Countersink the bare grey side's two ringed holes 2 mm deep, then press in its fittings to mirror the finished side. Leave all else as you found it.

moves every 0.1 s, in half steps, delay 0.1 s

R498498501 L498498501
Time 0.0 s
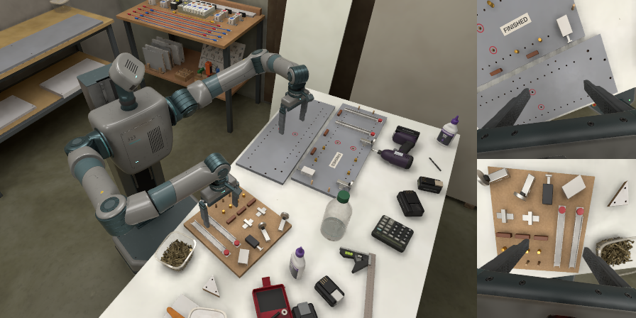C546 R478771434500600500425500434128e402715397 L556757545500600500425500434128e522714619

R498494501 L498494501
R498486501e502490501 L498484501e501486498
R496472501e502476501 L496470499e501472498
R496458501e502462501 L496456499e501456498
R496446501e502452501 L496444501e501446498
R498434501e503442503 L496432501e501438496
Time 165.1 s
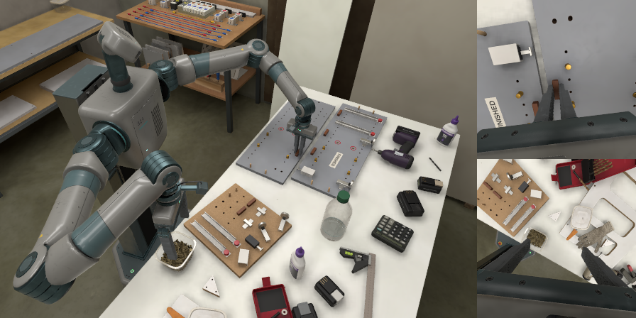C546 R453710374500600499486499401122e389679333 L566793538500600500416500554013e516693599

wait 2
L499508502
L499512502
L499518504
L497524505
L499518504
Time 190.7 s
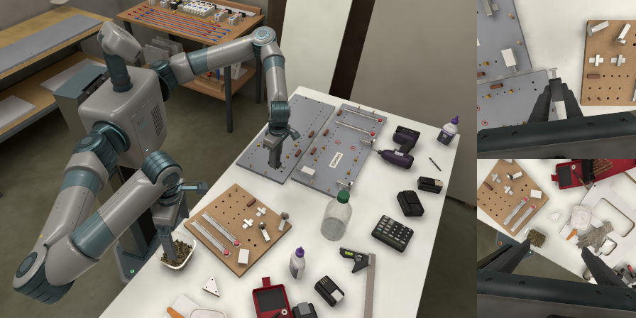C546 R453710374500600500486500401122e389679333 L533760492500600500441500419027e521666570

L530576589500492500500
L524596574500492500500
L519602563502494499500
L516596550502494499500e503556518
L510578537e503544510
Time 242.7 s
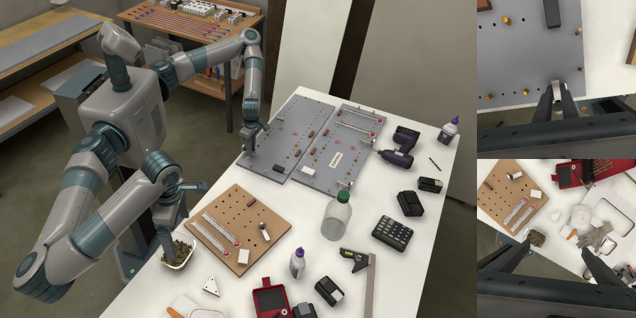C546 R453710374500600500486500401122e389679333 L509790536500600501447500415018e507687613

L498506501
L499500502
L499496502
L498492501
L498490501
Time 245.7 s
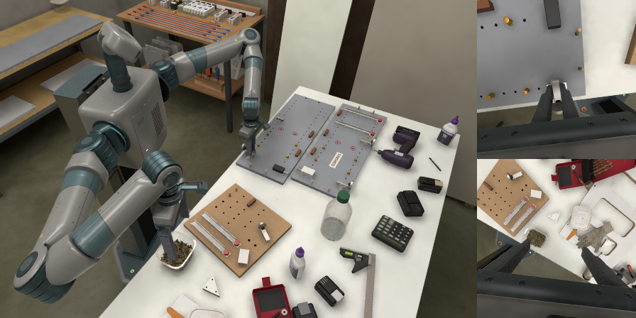C546 R454710374500600499486499401122e389679333 L509789536500600500447500415018e507687614

L496508501
L498510501
L498510501
L498512501
hold
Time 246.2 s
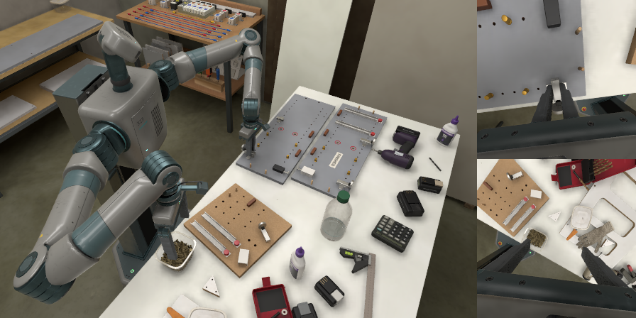C546 R453710374500600499486499401122e389679333 L509790536500600500447500415018e507687614

hold
L499506502
L499500502
L499496502
L499492502
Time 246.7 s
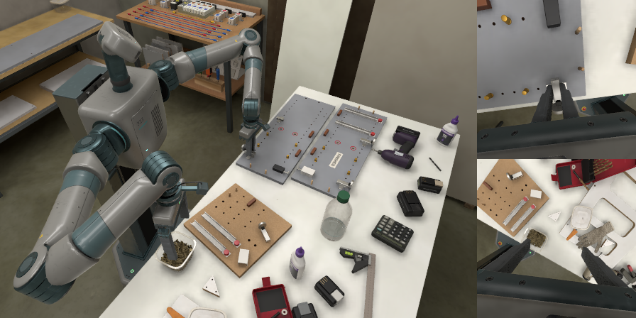C546 R454710374500600500486500401122e389679333 L509790536500600500447500415018e507687614

L498490501e501490498
L498492501
hold
hold
hold
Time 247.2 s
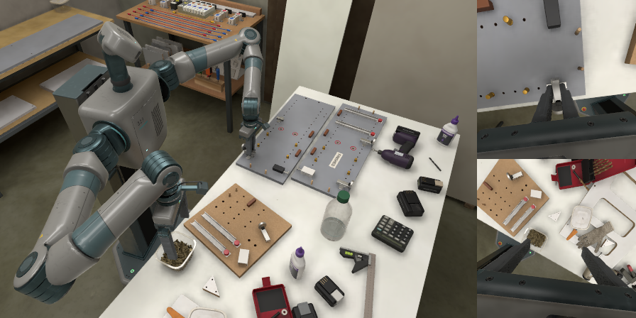C546 R454710374500600499486499401122e389679333 L509789536500600500447500415018e507686614

L500502500
L502504499
L501508498
L500510500
L498510501
L498512501
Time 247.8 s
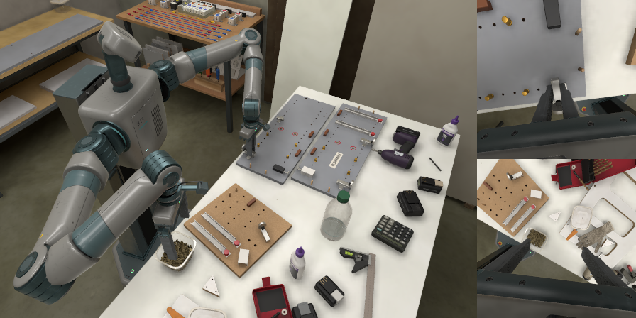C546 R453710374500600500486499401122e389679333 L509790536500600500447500415018e507687613

hold
hold
hold
L498506501
L498500501
L498496501
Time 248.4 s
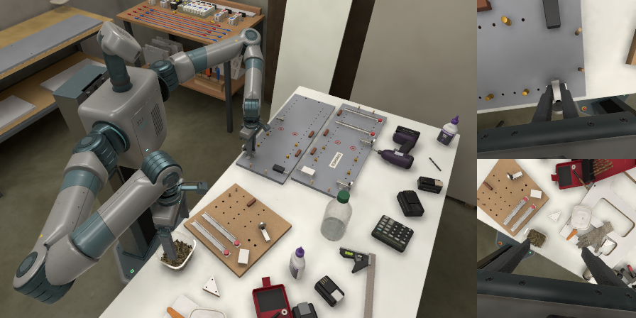C546 R453710374500600500486500401122e389679333 L509790536499600501447500415018e508687613

L498492501
L498490501
hold
hold
hold
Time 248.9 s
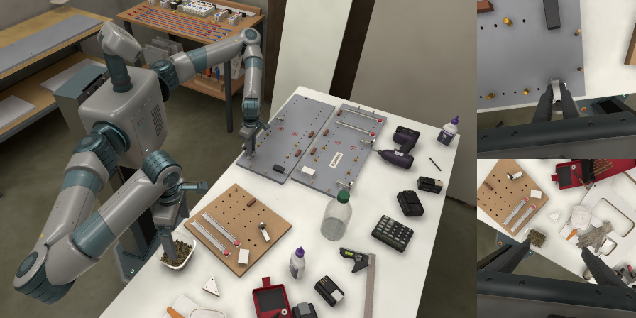C546 R454710374500600499486499401122e389679333 L509788536500600500447500415018e507687614

hold
L499502502
L497506505
L497508505
L497510503
L499510502
L499512502
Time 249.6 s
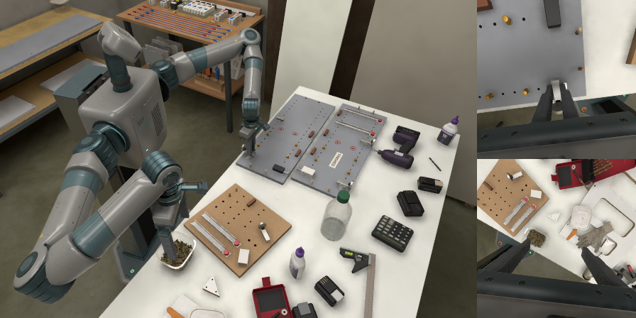C546 R453710374500600499486499401122e389679333 L509790536500600500447500415018e507687614

hold
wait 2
L499506502
L499500502
L499496502
L499492502
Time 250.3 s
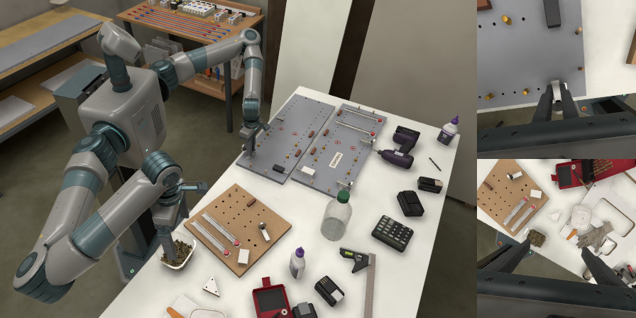C546 R453710374500600500486500401122e389679333 L509790536500600500447500415018e507687614

L498490501
hold
hold
hold
hold
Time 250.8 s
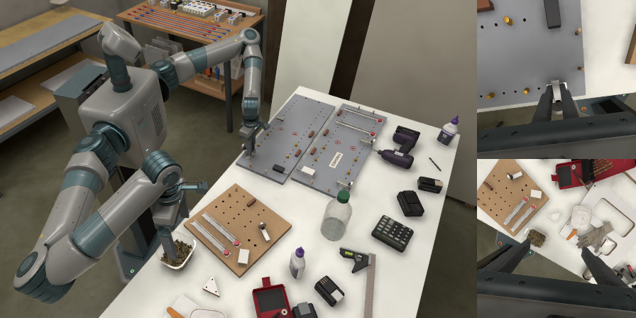C546 R454710374500600499486499401122e389679333 L509788536500600500447500415018e507687614

L498502501
L498506499
L498508499
L498510499
L498510501
L498512501
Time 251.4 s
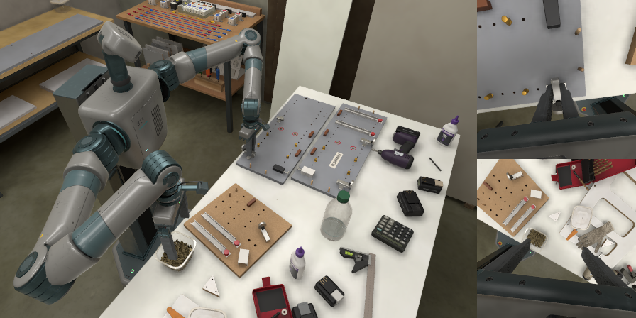C546 R454710374500600499486499401122e389679333 L509790536500600500447500415018e507687613

hold
hold
L498506501
L498500501e500498500
L498496501498500499500e499494498
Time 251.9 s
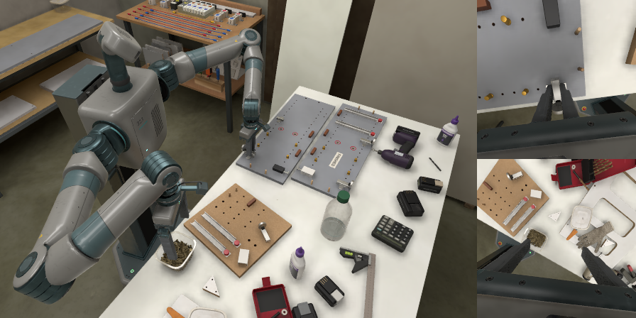C546 R453710374500600500486500401122e389679333 L509790536500600501447500415018e507687613

L498492501
L498490501
hold
hold
hold
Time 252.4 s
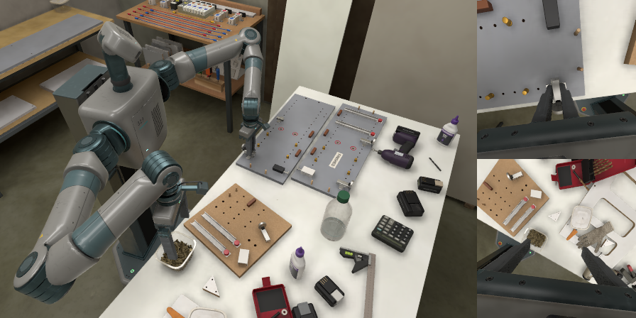C546 R453710374500600499486499401122e389679333 L509789536500600500447500415018e507686614

hold
L499500502504500505500
L497498505506500509500
hold
L499498502504500505500
hold
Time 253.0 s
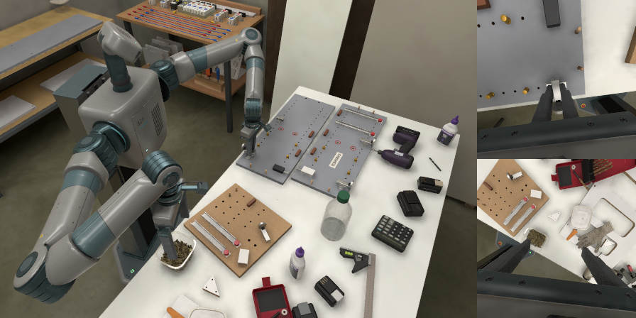C546 R454710374500600499486499401122e389679333 L509788536496600502447500415018e508686612

hold
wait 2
L498500501
L498504501
L499506502
L499508502
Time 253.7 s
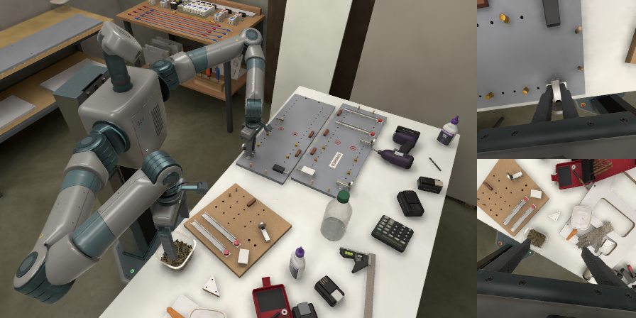C546 R454710374500600499486499401122e389679333 L509789536495600503447500415018e508686612

L499508502
L498508501
L498508501
hold
hold
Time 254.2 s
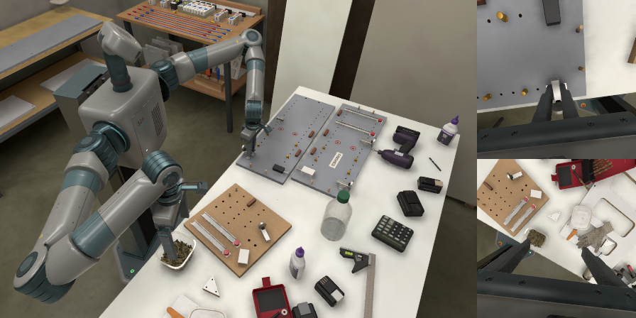C546 R454710374500600499486499401122e389679333 L508791536495600503447500415018e509687611

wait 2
L498504501
L499508502
L499510502
L499514502
L497518503
